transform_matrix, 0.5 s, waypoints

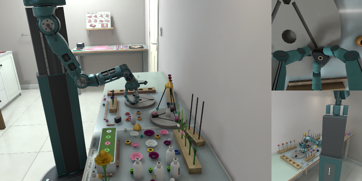R 123 451 38, 9 5 -100, 60 -80 1, 32, tips 0 -24 153, 22 12 152, -21 12 152. Base. Camera 1307 -66 620, -85 38 -36, 42 91 -3
matrix: 0.799 0.595 0.086 0.123 0.593 -0.804 0.049 0.451 0.098 0.012 -0.995 0.038; gripper: 0.032; thumb: 0.000 -0.024 0.153; index: 0.022 0.012 0.152; middle: -0.021 0.012 0.152
base: 0.000 0.000 0.000

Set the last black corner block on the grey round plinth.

matrix: 0.739 0.662 0.124 0.124 0.661 -0.748 0.059 0.451 0.132 0.038 -0.991 0.072; gripper: 0.036; thumb: 0.000 -0.026 0.153; index: 0.023 0.013 0.152; middle: -0.023 0.013 0.152
